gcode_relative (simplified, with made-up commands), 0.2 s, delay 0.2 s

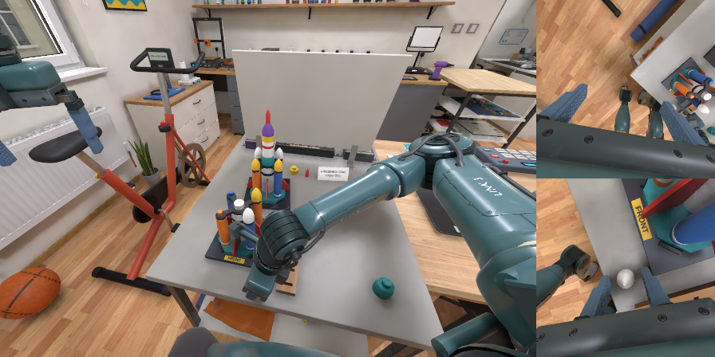R 328 -66 20, 16 21 -96, 80 -60 0, 46. L 486 218 324, 0 0 -100, 0 -100 0, 110. Base. Camera 112 -26 489, 75 -24 -62, -30 -95 0

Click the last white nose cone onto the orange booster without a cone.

T1 G91 G1 X-0.5 Y-0.8 Z0.5 A0.0 B0.0 C0.0 S6.4
